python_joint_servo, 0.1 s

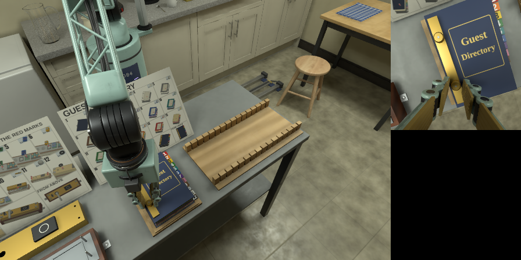R joints 16 54 71 0 54 -169, 953 -273 946, 0 0 -100, 46 89 0, 29. Torso joints 155. Base. Camera 1310 -313 1618, -56 36 -74, 57 82 -4
arm.servo_j([0.287, 0.951, 1.246, -0.001, 0.945, -2.956])
arm.gripper.move(0.029)
torso.move(0.155)
base.move(0.000, 0.000, 0.000)

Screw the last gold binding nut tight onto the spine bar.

arm.servo_j([0.287, 0.951, 1.247, -0.001, 0.945, -2.961])
